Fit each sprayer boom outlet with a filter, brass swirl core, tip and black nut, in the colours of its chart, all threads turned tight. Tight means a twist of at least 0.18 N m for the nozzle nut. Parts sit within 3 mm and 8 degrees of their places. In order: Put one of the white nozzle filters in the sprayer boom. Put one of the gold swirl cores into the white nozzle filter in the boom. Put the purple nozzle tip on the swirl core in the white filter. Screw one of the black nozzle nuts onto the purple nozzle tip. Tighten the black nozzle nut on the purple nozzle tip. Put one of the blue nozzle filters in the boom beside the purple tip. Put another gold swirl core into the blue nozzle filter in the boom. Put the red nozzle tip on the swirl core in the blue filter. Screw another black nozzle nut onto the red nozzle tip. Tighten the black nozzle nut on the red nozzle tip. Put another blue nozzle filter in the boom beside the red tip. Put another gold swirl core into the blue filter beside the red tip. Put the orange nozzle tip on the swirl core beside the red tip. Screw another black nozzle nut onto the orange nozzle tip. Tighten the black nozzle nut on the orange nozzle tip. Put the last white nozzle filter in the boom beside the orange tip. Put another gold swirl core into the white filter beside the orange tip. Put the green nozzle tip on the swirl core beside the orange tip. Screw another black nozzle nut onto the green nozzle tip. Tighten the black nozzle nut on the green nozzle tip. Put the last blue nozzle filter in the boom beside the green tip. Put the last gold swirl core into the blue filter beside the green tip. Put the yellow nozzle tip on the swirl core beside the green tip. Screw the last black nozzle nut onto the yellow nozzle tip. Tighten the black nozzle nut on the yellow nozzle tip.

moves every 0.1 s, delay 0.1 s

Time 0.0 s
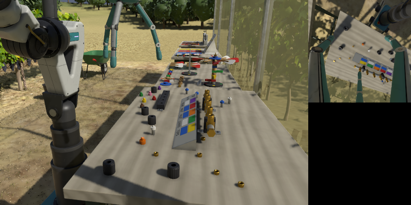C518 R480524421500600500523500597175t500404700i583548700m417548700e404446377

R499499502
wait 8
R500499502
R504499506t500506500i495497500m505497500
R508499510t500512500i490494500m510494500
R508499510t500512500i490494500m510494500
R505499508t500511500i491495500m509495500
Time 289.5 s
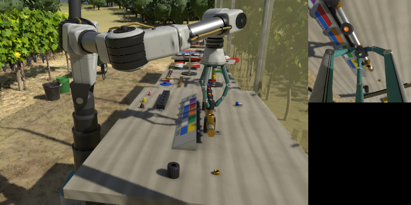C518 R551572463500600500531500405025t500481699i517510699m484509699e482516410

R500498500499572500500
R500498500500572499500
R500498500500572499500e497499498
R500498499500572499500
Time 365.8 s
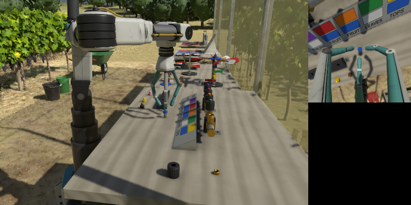C518 R512582490500600500412500453042t500473699i524514699m476513699e462505417

Re498508499
hold
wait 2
R498513501t500503500i498499500m503499500
R497525500t500505500i497498500m504498500
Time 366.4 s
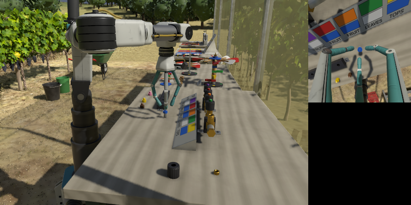C518 R512582490500600500412500453042t500473699i524514699m476513699e462506417

R496524500i497498500m504498500
R497514501t500505500i497498500m504498500
Rt500505500i497498500m504498500
Ri497498500m504498500
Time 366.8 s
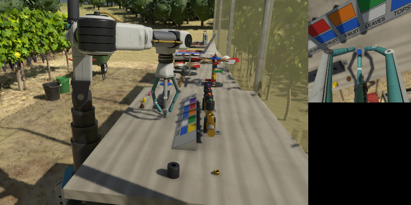C518 R511588490500600500412500453034t500478699i521512699m480511699e462507417

Rt500505500i497498500m504498500
Rt500504500i497498500m504498500
Rt500504500i497498500m504498500
Rt500504500i497498500m504498500
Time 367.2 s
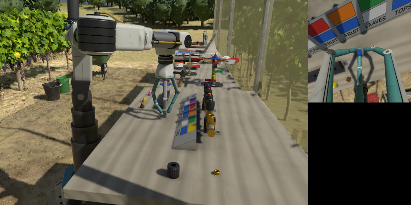C518 R511589490500600500412500453022t500485699i517510699m485509699e462507417

Rt500504500i497498500m504498500
Rt500505500i497498500m504498500
R499494501t500502499m503498499
R499485501500501500500t500506497i492496497m508495496
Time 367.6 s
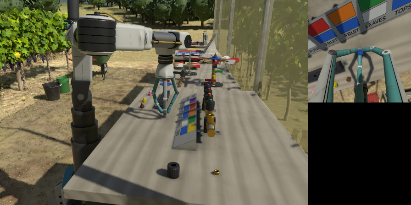C518 R511589490500600500412500453016t500488700i515508699m488507700e462507417

R504476495500503500500t500508496i489494495m511493495
R511471486500507500500t500507497i490494496m509494496
R520469474500511500500t500506498i491495497
R527470465500514501500
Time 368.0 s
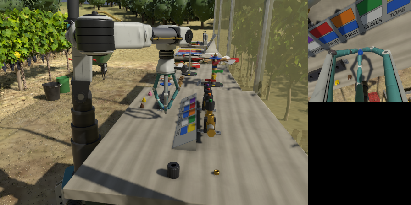C518 R512585489500600500411500455014t500489699i514508699m489507699e460507417

R532472459499516500500i492496497m508495497
R535474456499517500500
R536475455499518500500t500505499
R536476454499518500500
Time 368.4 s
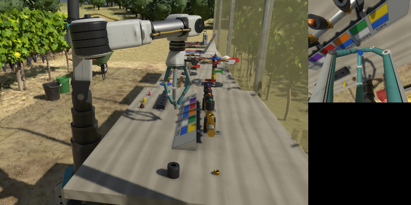C518 R523575476500600500404500472014t500489698i514508699m488507699e458509416

R536478453499518500500m508496497
R536479453499517499500
R536481453499517499500
R536483454499517499500
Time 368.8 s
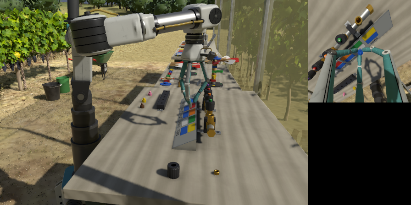C518 R535567461499600500400499491014t500488699i514508699m488507699e459507416

R532488459499518500500e512489505
R527495466499518499500
R518501477499515499500
hold
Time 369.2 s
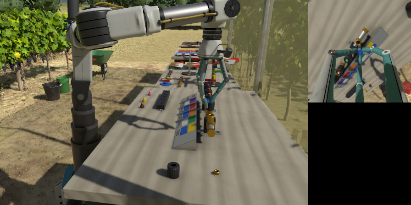C518 R545564448499600500400499509014t500488699i514508699m488507699e463503418

R503500496
hold
hold
hold
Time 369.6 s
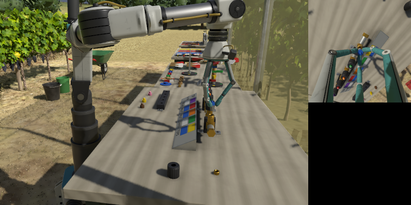C518 R549564443500600500402500519014t500488699i514508699m488507699e463502418

hold
hold
R497498501
hold
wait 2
